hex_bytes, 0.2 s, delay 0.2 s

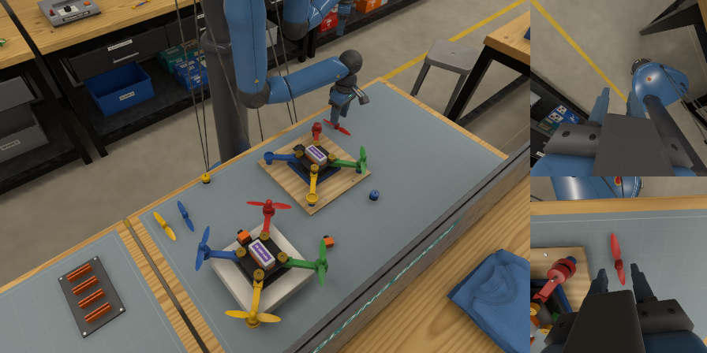R 264 865 961, 0 100 -1, 69 0 72, 43. L 326 810 1458, 0 100 0, -20 0 -98, 33. Base. Camera 1720, 0 78 62, 100 0 0

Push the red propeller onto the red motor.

7FF8038C78008008008AD800800800800800800A53800800800
